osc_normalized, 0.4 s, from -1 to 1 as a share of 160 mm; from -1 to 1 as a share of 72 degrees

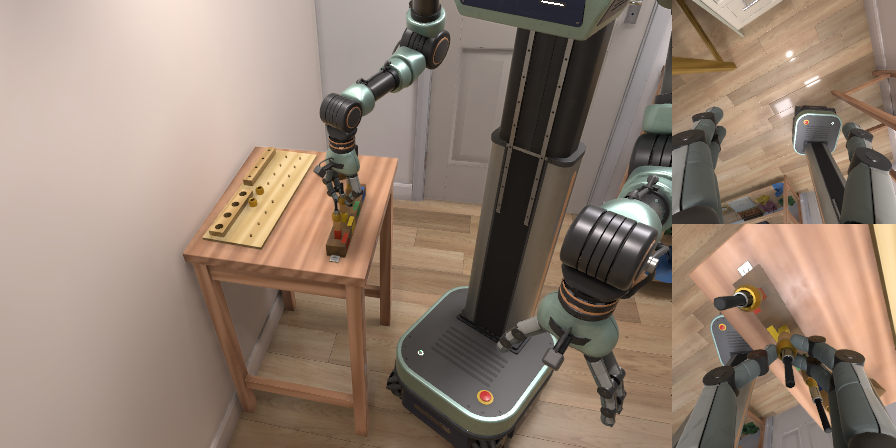R 288 -284 109, 0 -3 -100, 0 -100 3, 10, tips 0 -14 144, 12 15 146, -12 13 146. L 524 335 253, 0 0 -100, 0 -100 0, 126, tips 0 75 145, 12 -74 147, -12 -74 147. Base. Camera 972 410 850, -52 -56 -65, -69 72 -6

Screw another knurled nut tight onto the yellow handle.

[0.000, 0.000, 0.000, 0.000, 0.000, 0.000, 0.88, 0.000, -0.181, 0.094, 0.000, 0.147, 0.062, 0.000, 0.146, 0.064, 0.000, 0.000, 0.000, 0.000, 0.000, 0.000, -1.00, 0.000, 0.000, 0.000, 0.000, 0.000, 0.000, 0.000, 0.000, 0.000, 0.000, 0.000, 0.000]
